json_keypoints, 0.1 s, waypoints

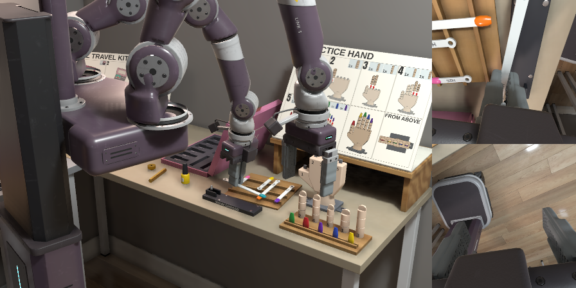R 283 -384 1012, 0 0 -100, 0 -100 0, 94. L 398 -18 844, -1 14 -99, -99 -11 0, 9. Base. Camera -478 -1083 1494, 56 74 -37, 80 -61 -1
{"right": {"points": [283.7, -384.4, 1132.0, 283.4, -327.2, 1012.1, 283.4, -441.2, 1011.9]}, "left": {"points": [399.2, -34.3, 962.7, 383.5, -19.6, 843.8, 412.3, -16.4, 843.9]}, "base": [0.0, 0.0, 0.000]}

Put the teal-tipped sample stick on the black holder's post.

{"right": {"points": [284.0, -384.4, 1132.0, 283.9, -327.3, 1012.0, 283.9, -441.3, 1011.9]}, "left": {"points": [387.0, -15.2, 960.6, 372.7, -1.2, 841.9, 392.2, 3.9, 841.8]}, "base": [-0.1, 0.0, 0.000]}
